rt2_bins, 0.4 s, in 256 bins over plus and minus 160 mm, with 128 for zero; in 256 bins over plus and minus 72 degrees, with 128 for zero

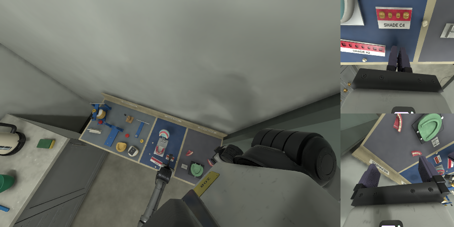R 20 -260 223, 0 0 -100, 0 100 0, 94. L 155 29 30, 6 -16 -98, -93 -35 0, 6. Base. Camera 202 -36 961, 27 -23 -94, -65 -76 0

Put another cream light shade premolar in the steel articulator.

0 128 128 128 128 128 128 0 182 122 162 128 128 160 254 128 128 128
